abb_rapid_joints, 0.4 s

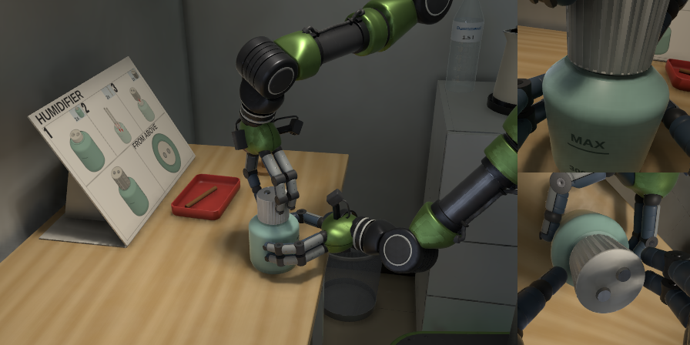R joints -38 29 55 -22 -86 -85, 511 121 127, -18 24 -95, -55 78 31, 64, tips 0 -41 145, 12 40 146, -12 40 147. L joints -5 -2 41 134 -56 -59, 508 124 55, 99 -4 -11, -4 -100 0, 82, tips 0 50 145, 12 -49 145, -12 -49 145. Torso joints 753. Base. Camera 475 941 589, 6 -89 -44, -100 -5 -4
T_ROB_R: MoveAbsJ [-38.4,28.8,55.3,-22.2,-86.0,-85.1], vmax, fine, tool0;
T_ROB_R: g_MoveTo 63.6;
T_ROB_R: Set_thumb [0.0,-41.0,145.1];
T_ROB_R: Set_index [11.5,39.8,146.5];
T_ROB_R: Set_middle [-11.5,39.6,146.6];
T_ROB_L: MoveAbsJ [-5.3,-2.1,40.7,133.7,-56.1,-59.2], vmax, fine, tool0;
T_ROB_L: g_MoveTo 82.1;
T_ROB_L: Set_thumb [0.0,50.1,145.1];
T_ROB_L: Set_index [11.5,-49.0,145.4];
T_ROB_L: Set_middle [-11.5,-49.1,145.4];
Set_torso [753.4];
Set_base [0.0,0.0,0.0];

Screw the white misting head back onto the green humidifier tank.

T_ROB_R: MoveAbsJ [-38.6,28.7,55.4,-16.9,-68.2,-132.3], vmax, fine, tool0;
T_ROB_R: g_MoveTo 62.2;
T_ROB_R: Set_thumb [0.0,-39.1,145.1];
T_ROB_R: Set_index [11.5,37.9,146.5];
T_ROB_R: Set_middle [-11.5,37.7,146.6];
T_ROB_L: MoveAbsJ [-5.3,-2.2,40.8,133.7,-56.0,-59.3], vmax, fine, tool0;
T_ROB_L: g_MoveTo 67.3;
T_ROB_L: Set_thumb [0.0,23.2,142.9];
T_ROB_L: Set_index [11.5,-27.5,143.3];
T_ROB_L: Set_middle [-11.5,-27.6,143.4];
Set_base [0.1,-0.1,0.0];
